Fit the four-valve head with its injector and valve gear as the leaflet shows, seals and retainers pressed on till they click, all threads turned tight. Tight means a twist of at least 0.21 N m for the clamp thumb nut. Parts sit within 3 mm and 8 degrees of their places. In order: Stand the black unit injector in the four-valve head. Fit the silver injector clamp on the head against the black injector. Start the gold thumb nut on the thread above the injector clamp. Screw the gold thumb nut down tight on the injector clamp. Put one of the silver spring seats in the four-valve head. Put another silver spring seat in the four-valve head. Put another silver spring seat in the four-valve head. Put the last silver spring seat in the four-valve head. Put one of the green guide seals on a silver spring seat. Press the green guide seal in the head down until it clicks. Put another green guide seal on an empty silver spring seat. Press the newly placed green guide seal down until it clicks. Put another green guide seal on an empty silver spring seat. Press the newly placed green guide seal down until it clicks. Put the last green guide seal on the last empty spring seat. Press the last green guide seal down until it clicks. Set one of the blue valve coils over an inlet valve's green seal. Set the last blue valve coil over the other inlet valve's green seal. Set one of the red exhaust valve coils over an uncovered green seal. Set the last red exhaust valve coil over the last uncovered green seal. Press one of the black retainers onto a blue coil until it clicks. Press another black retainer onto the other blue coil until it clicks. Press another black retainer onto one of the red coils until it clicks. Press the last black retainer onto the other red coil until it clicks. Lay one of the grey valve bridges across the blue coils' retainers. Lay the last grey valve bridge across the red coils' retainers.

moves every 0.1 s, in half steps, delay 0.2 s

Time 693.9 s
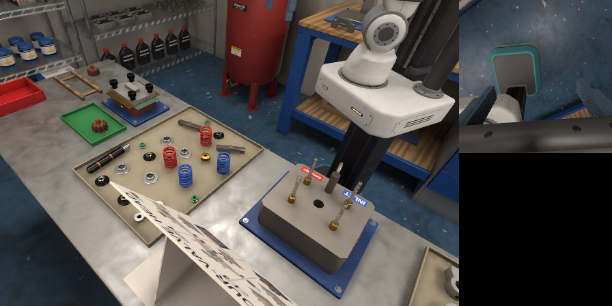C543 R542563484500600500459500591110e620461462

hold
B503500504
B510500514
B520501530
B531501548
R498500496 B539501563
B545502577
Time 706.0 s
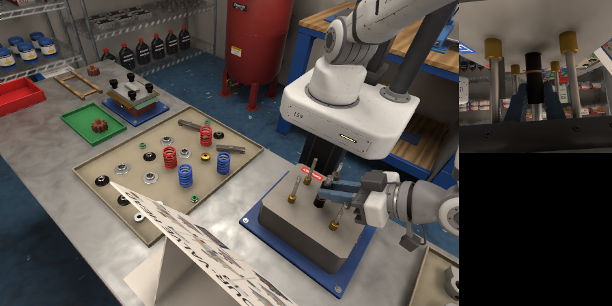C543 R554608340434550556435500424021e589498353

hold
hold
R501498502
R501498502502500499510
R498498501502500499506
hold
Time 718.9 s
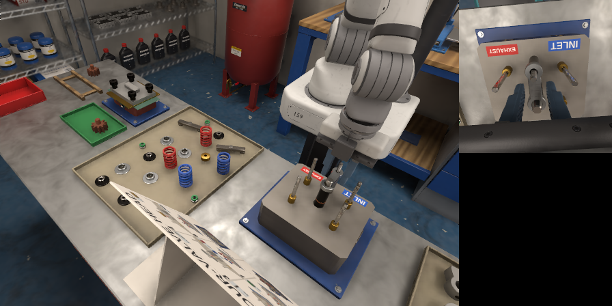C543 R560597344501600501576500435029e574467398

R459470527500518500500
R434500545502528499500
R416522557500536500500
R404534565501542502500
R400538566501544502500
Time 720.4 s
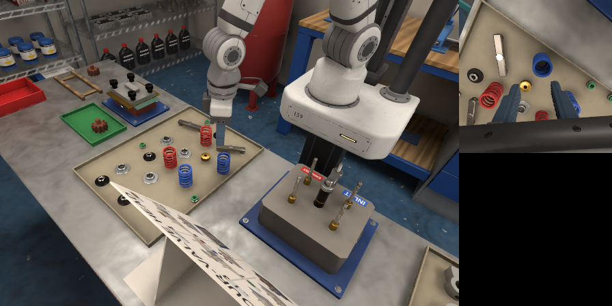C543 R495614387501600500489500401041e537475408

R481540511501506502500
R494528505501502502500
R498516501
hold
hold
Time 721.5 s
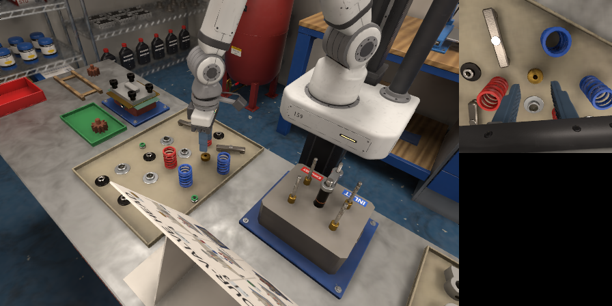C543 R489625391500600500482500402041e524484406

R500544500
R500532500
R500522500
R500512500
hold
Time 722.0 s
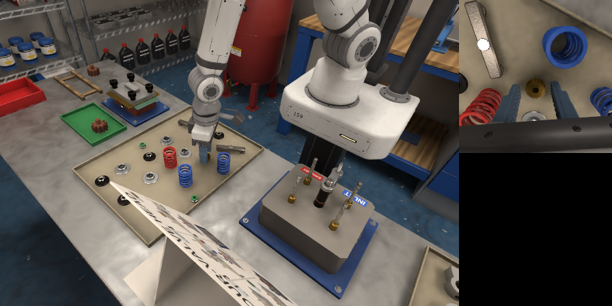C543 R489637391500600500482500402041e517491403

hold
hold
R500500500500500500460
hold
hold
hold
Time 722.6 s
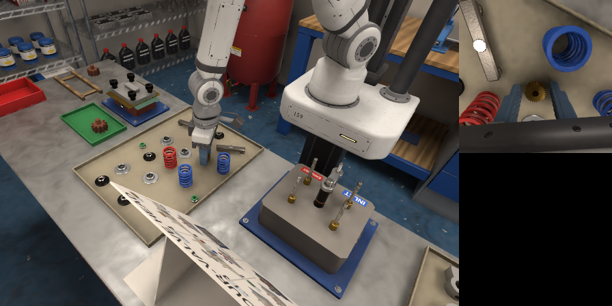C543 R489638391500600500482500402030e517491403

hold
hold
R500494500
R500482500
R500462500
R502440499
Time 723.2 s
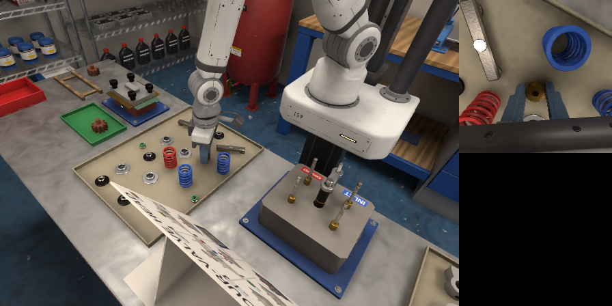C543 R489636391500600500482500402026e518490403

R513422494500498500500
R530410484502494499500
R556414468502490499500
R582430453500484500500
R597446443500480500500
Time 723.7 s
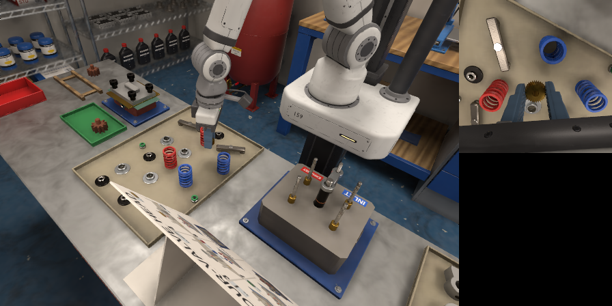C543 R496617387500600501486501401026e535476407

R605454440499478498500
R607456439499478498500
R607456439499478498500
R607456439499478498500
R606458437499478498500
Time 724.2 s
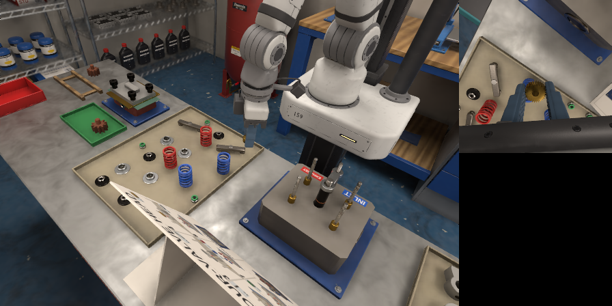C543 R522604372499600501505501400026e559467407

R606458437499480498500
R606456437499480498500
R604456438498480496500
R599460443498480496500
R582474453499482498500
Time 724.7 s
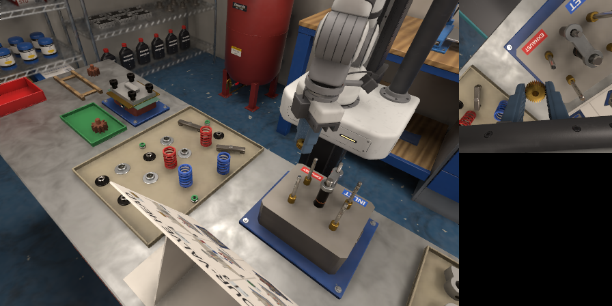C543 R550592357499600501524501403026e574463412

R559496465499488498500
R534514478499492498500
R515522489
R505518496
hold
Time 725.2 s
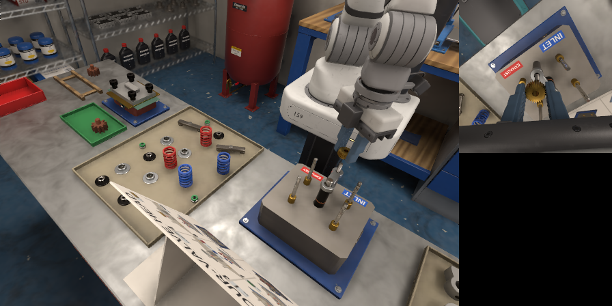C543 R564592349500600500534500406026e578464409

hold
hold
R500502500
R500504500
R500508500
R500510500
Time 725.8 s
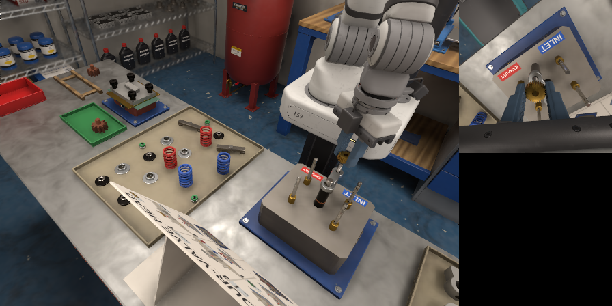C543 R564593349500600500534500406026e577464408

R500510500
R500510500
R500510500
R500512500
R500512500
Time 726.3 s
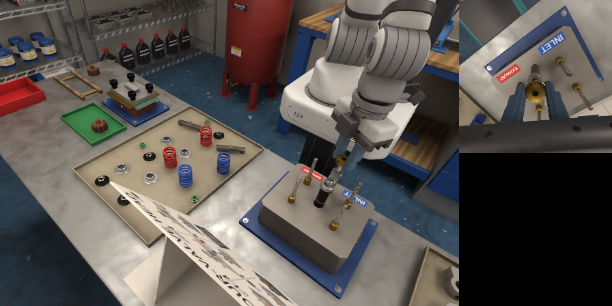C543 R564596349500600500534500406026e577465405

R501512502
R500510500
R500510500
R500510500
hold
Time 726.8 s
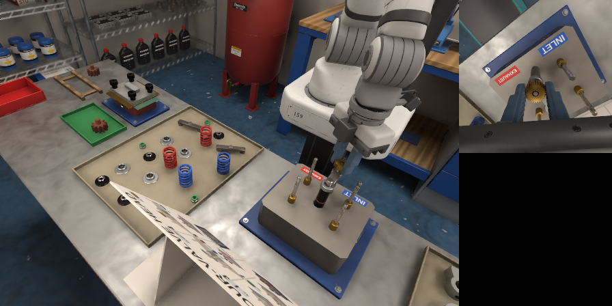C543 R564599349500600500534500406026e576465402

R500500500
hold
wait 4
R500500500500544500500
R500500500500586500500
R500500500500604500500
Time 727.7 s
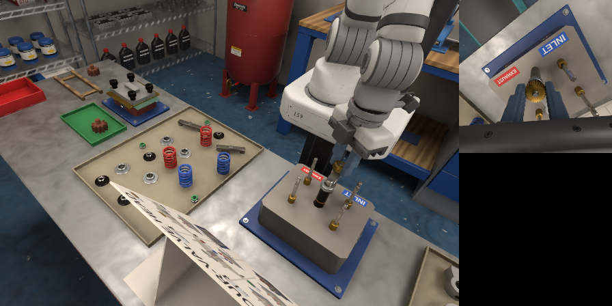C543 R564600349500600500523500403026e576466401

R500500500500606500500
R500498500500606500500
R500498500500606500500
R500498500500606500500
R501498502500606500500
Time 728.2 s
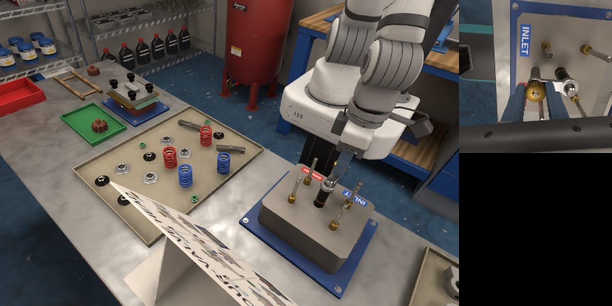C543 R564600349500600500433500425026e576466401

R501498502500606500500
R501498502500608500500
R501498502500608500500
R501498502500606500500
R501498502500606500500
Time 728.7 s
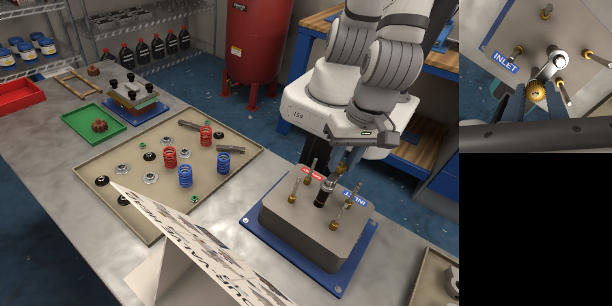C543 R564600349500600501401500513026e576466401

R501498502500606500500
R503498501500606500500
R503498501500606500500
R503498501500606500500
R503498501500606500500
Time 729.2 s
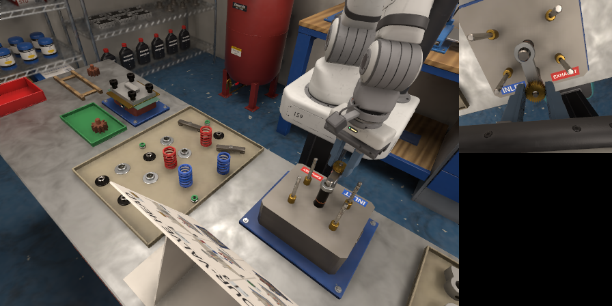C543 R564600349500600501454500589026e576466401

R503498501500606500500
R503498501500608500500
R503498501500608500500
R502498499500606500500
R502498499500606500500
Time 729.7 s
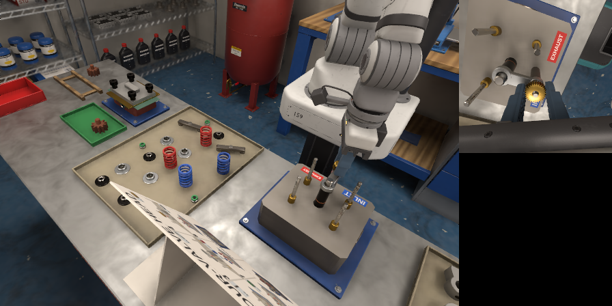C543 R564600349500600501548499588026e576466401

R502498499500606500500
R502498499501606502500
R502498499501600502500
R502498499500564500500
R502498499498524501500
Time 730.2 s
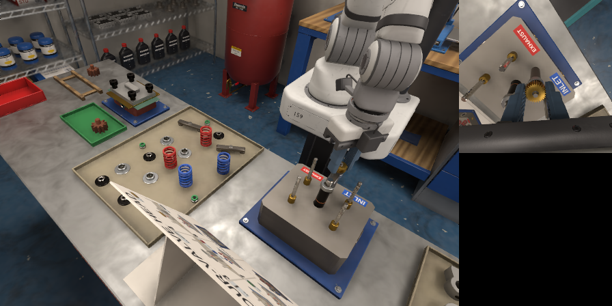C543 R564600349500600501599500512026e576466401

hold
hold
R502498499500500500511
hold
hold
hold
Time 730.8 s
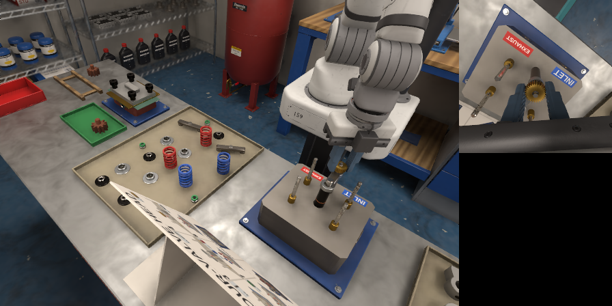C543 R564600349500600501600500501030e576466401

R500498500500490500500
R498500501500450500500
R500500500500406500500
R500500500500384500500
R500500500500380500500
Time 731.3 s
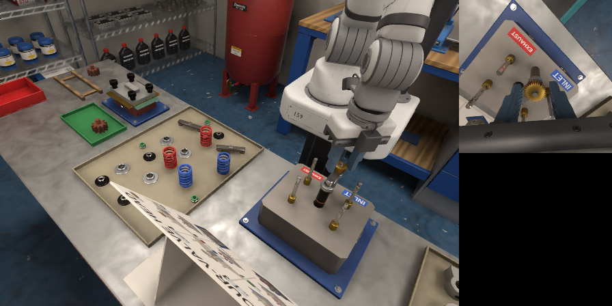C543 R564600349500600501589500545037e576466401

R500500500500378500500
R500500500500378500500
R500500500500378500500
R500500500500378500500
R500500500500378500500
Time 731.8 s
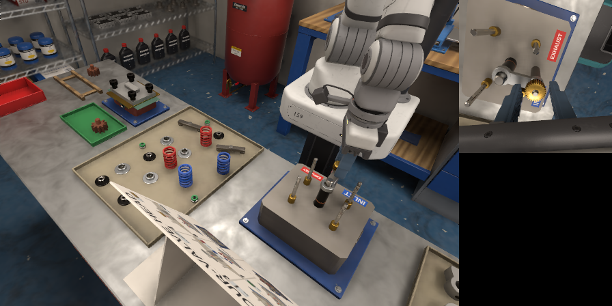C543 R564600349500600500511500599037e576466401

R500500500500380500500
R500500500500380500500
R500500500501378502500
R500500500501378502500
R500500500502378499500
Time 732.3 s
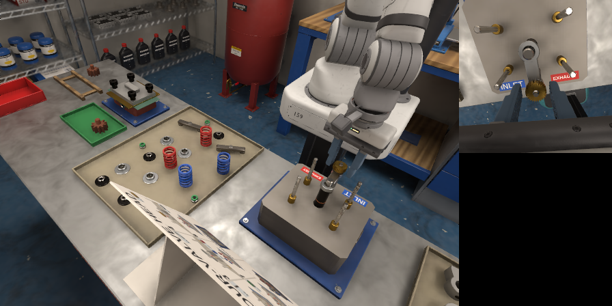C543 R564600349500600500416500554037e576466401

R500498500502378499500
R500498500500378500500
R501500502500380500500
R501500502500380500500
R500500500500378500500
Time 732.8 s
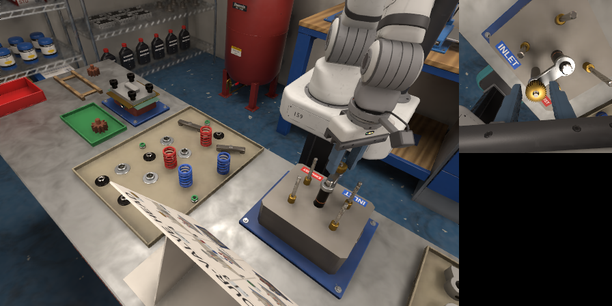C543 R564600349500600500414500449037e576466401

R500500500500378500500
R500500500500378500500
R500500500500378500500
R500500500500378500500
R500500500500380500500
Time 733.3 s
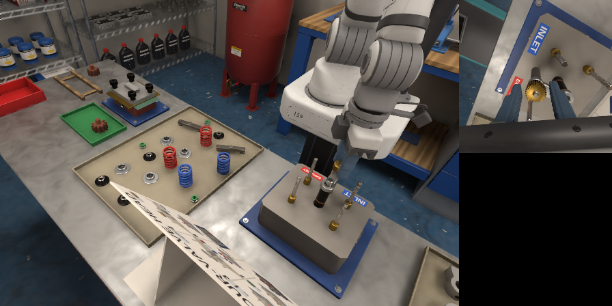C543 R564600349500600500508500400037e576466401

R500500500500380500500
R500500500500386500500
R500500500500428500500
R500500500500472500500
hold
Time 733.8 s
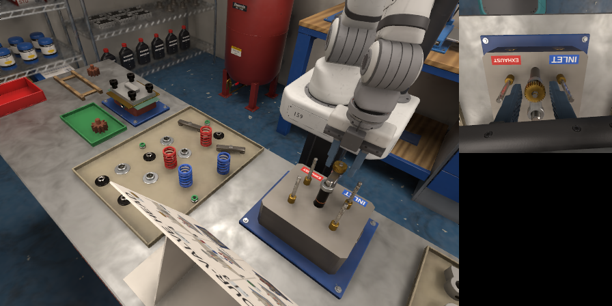C543 R564600349500600501586500449037e576466401

hold
R500498500500502500463
hold
hold
R500500500
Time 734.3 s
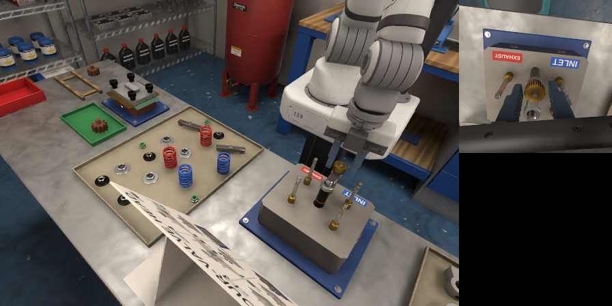C543 R564600349500600501587500451027e576466401

R500500500500506500500
R500500500500544500500
R500500500500588500500
R500500500500610500500
R500500500498612501500
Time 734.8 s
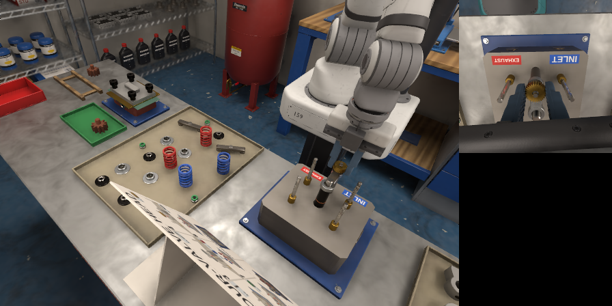C543 R564600349500600501567500426026e576466401

R500500500498612501500
R500500500500612500500
R500500500500612500500
R500500500500614500500
R500500500500614500500
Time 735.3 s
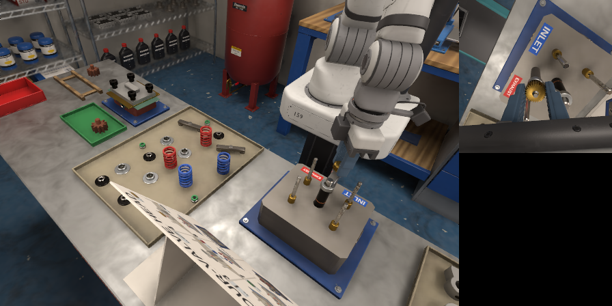C543 R564600349500600501472501404026e576466401

R500500500500612500500
R501500502500612500500
R501500502500614500500
R501500502500614500500
R501500502500612500500
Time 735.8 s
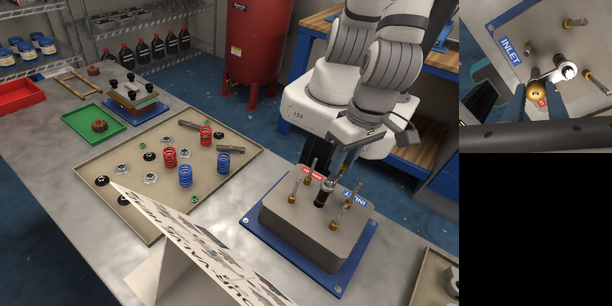C543 R564600349500600501403500475026e576466401

R501500502500612500500
R501500502500612500500
R501498502500614500500
R503498501500614500500
R503498501500612500500
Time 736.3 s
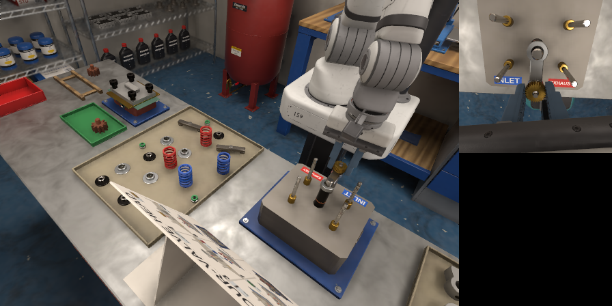C543 R564600349500600500428500570026e576466401

R503498501500612500500
R503498501500614500500
R503498501500614500500
R503498501500612500500
R503498501500612500500
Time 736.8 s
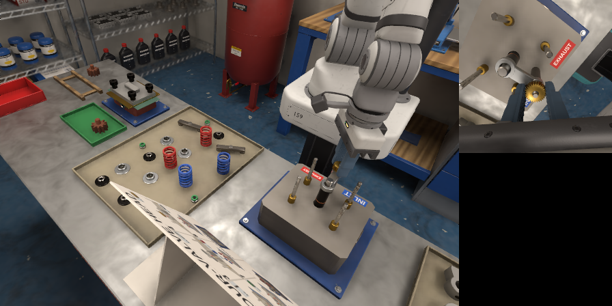C543 R564600349500600500523500597026e576466401

R502498499500612500500
R502498499500612500500
R502498499500614500500
R502498499500606500500
R502498499500568500500
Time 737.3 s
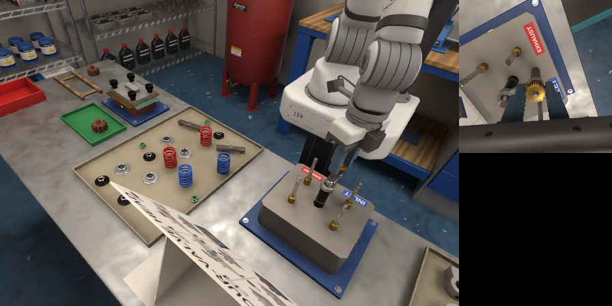C543 R564600349500600500598500521026e576466401

hold
hold
hold
R502498499500500500511
hold
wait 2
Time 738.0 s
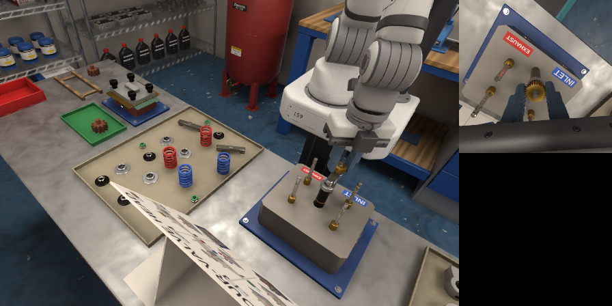C543 R564600349500600500600500501026e576466401

hold
hold
R500500500500472500500
R500500500500426500500
R500500500500392500500
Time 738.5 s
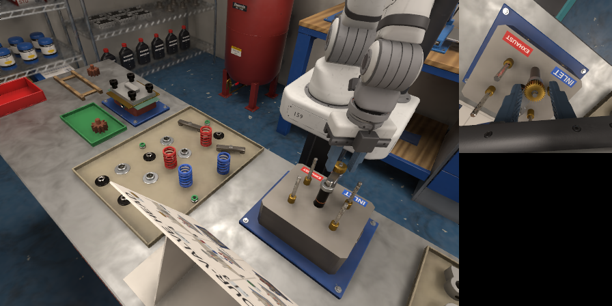C543 R564600349500600500600500503037e576466401

R500500500500380500500
R500500500500378500500
R500500500500378500500
R500500500500378500500
R500500500500380500500
